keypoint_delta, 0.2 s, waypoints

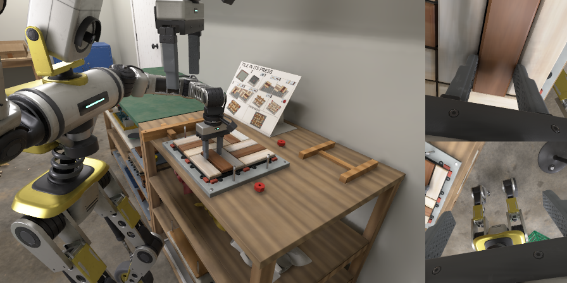R -51 106 477, 0 100 0, -24 0 -97, 110. L 8 456 781, 0 100 0, -85 0 -53, 45. Base. Camera 1364, 1 46 89, 100 -2 0

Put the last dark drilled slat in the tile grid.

R500500500 L500504501488500492513500508 B500500500
